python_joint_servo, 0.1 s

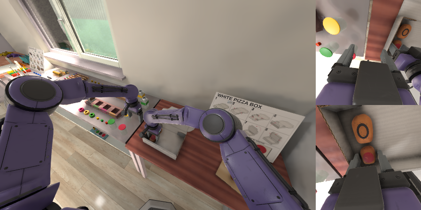R joints 106 -16 42 65 -28 -64 99, 504 84 29, 0 -1 -100, -39 -92 1, 54. L joints 125 23 32 85 -28 -69 27, 571 211 131, 0 0 -100, -39 -92 0, 80. Torso joints 785. Base. Camera 133 10 667, 73 9 -68, 12 -99 0
right.servo_j([1.853, -0.280, 0.726, 1.130, -0.492, -1.121, 1.735])
right.gripper.move(0.054)
left.servo_j([2.187, 0.408, 0.554, 1.477, -0.486, -1.201, 0.471])
left.gripper.move(0.080)
torso.move(0.785)
base.move(0.000, 0.000, 0.000)

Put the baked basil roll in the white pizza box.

right.servo_j([1.942, -0.255, 0.758, 1.185, -0.445, -1.162, 1.747])
left.servo_j([2.188, 0.409, 0.554, 1.478, -0.486, -1.201, 0.471])
